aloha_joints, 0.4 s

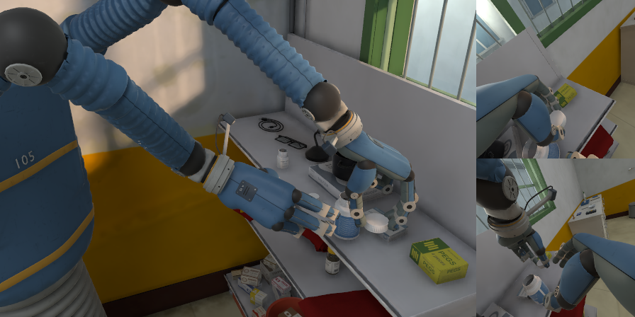R joints 115 -12 43 94 37 55 19, 769 227 131, 47 67 -57, 82 -57 0, 94, tips 27 15 198, 42 135 200, 11 135 199, -19 65 106. L joints 123 -4 2 71 -44 -24 64, 916 268 111, 1 -1 -100, -91 -40 -1, 44, tips 27 -38 198, 42 -108 199, 10 -108 199, -18 -68 90. Torso joints 366. Camera 968 -629 710, -36 81 -46, 92 40 -2
[2.146, -0.065, 0.037, 1.232, -0.761, -0.415, 1.123, 0.29, 0.027, -0.038, 0.198, 0.042, -0.108, 0.199, 0.010, -0.108, 0.199, -0.018, -0.068, 0.090, 2.015, -0.215, 0.754, 1.636, 0.640, 0.962, 0.334, 0.61, 0.027, 0.015, 0.198, 0.042, 0.135, 0.200, 0.011, 0.135, 0.199, -0.019, 0.065, 0.106, 0.366]

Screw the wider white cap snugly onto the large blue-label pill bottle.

[2.221, -0.146, -0.021, 1.238, -0.668, -0.642, 1.353, 0.19, 0.030, -0.069, 0.190, 0.040, -0.092, 0.196, 0.010, -0.093, 0.194, -0.018, -0.068, 0.090, 1.799, -0.260, 0.825, 1.353, 0.619, 0.948, 0.149, 0.61, 0.027, 0.015, 0.198, 0.042, 0.135, 0.200, 0.011, 0.135, 0.199, -0.019, 0.064, 0.106, 0.367]
